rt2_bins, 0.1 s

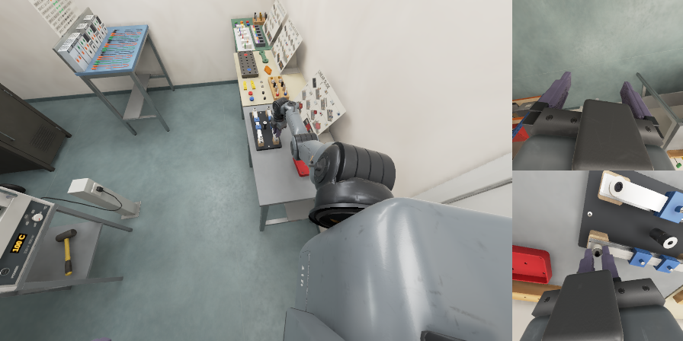R 209 -805 946, -1 0 -100, 73 -68 -1, 19. L 579 275 1051, 0 0 -100, 0 -100 0, 94. Base. Head -77 60. Camera 175 -65 1754, 11 -49 -87, -98 -22 0

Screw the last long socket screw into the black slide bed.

0 128 128 128 128 127 118 255 128 128 128 128 128 128 0 128 128 128 128 128
